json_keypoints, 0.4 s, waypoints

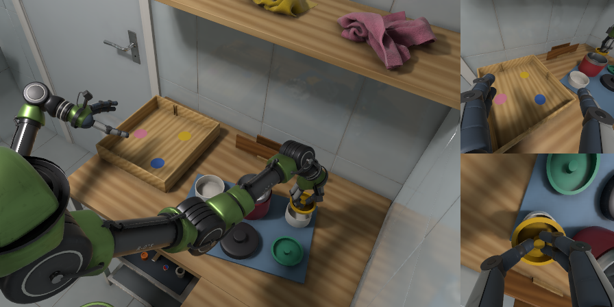R 752 -357 102, -2 1 -100, -77 63 2, 6, tips 0 -12 144, 12 11 146, -12 11 145. L 530 240 234, 81 -38 -45, -42 -91 0, 126, tips 0 75 145, 12 -74 147, -12 -74 147. Base. Camera 40 -580 1071, 54 40 -74, 63 -77 5
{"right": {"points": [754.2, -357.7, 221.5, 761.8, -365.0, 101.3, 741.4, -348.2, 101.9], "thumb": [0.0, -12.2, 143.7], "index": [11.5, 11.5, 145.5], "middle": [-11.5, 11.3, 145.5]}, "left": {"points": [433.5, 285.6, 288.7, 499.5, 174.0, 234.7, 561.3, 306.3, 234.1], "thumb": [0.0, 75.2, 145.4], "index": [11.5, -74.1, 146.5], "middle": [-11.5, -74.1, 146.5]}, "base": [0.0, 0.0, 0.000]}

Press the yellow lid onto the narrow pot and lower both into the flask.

{"right": {"points": [753.4, -356.2, 211.7, 758.6, -361.4, 91.5, 743.1, -348.8, 92.0], "thumb": [0.0, 7.8, 133.7], "index": [11.5, -6.5, 136.9], "middle": [-11.5, -6.2, 137.4]}, "left": {"points": [433.6, 285.7, 288.7, 499.6, 174.0, 234.7, 561.4, 306.4, 234.0]}, "base": [0.1, -0.2, 0.000]}
